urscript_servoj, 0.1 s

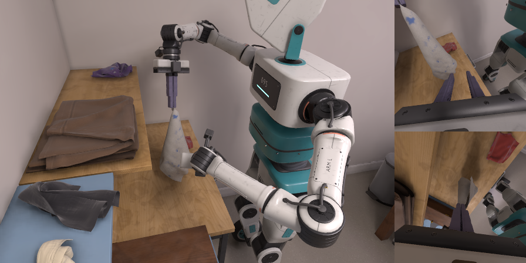R joints 112 45 -94 102 -64 79 127, 457 -114 1120, 6 35 -93, -93 -32 -18, 2. L joints 63 55 -75 112 -70 56 -60, 383 57 959, -11 -73 -67, -97 22 -7, 38. Torso joints 402. Base. Camera 546 756 1575, -18 -81 -55, -98 20 3
servoj([1.9499, 0.7824, -1.6341, 1.7739, -1.1188, 1.3790, 2.2141]) # right
rq_move(252) # right
servoj([1.1044, 0.9538, -1.3103, 1.9591, -1.2149, 0.9843, -1.0556]) # left
rq_move(179) # left
set_torso([0.402])
set_base([0.000, 0.000, 0.0000])

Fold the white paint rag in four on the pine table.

servoj([1.9758, 0.7621, -1.6386, 1.7721, -1.1384, 1.4016, 2.2304]) # right
rq_move(255) # right
servoj([1.0153, 1.0004, -1.2979, 1.9821, -1.1965, 0.8591, -1.0786]) # left
set_base([0.000, 0.000, -0.0001])
